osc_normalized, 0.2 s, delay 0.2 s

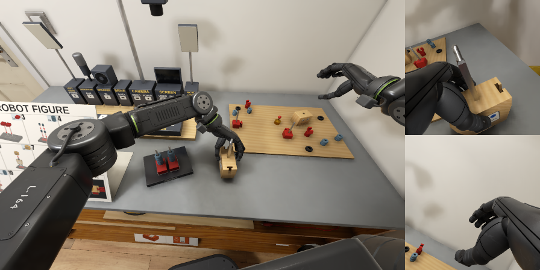R 461 -441 1101, 64 17 -75, 76 -22 61, 50, tips 12 8 104, 17 70 105, 3 70 105, -11 71 102, -23 73 92. L 410 -169 901, -42 8 -90, 18 98 0, 53, tips 13 -6 104, 18 -72 105, 4 -72 105, -10 -73 102, -23 -74 91. Base. Head -12 48. Camera 130 -20 1352, 65 -14 -74, -21 -98 0

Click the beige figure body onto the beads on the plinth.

[0.000, 0.000, 0.000, 0.000, 0.000, 0.000, -0.24, 0.000, 0.000, 0.000, 0.000, 0.000, 0.000, 0.000, 0.000, 0.000, 0.000, 0.000, 0.000, 0.000, 0.000, 0.000, 0.000, 0.000, 0.000, 0.000, 0.000, 0.000, -0.15, 0.000, -0.040, -0.002, 0.000, 0.030, 0.000, 0.005, 0.028, 0.000, 0.000, 0.032, 0.000, 0.000, 0.041, -0.003, 0.000, 0.000, 0.000, 0.000, 0.000]
